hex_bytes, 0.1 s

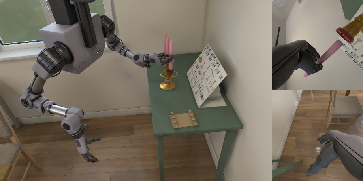R -315 963 710, 58 75 31, -18 49 -86, 96, tips 15 -12 123, 26 105 124, 5 106 125, -16 106 122, -40 102 103. L 155 699 1210, 94 -23 24, -24 4 97, 13, tips 15 -31 124, 21 -59 125, 5 -59 125, -12 -43 56, -28 -40 50. Base. Camera 1033, -6 62 78, 99 10 0

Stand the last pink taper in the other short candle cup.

8008008008008008000008008008008008008008008008008008008008008008008027E77CF8277DA821FFF800800800800800800800800800800800800800800800800800800
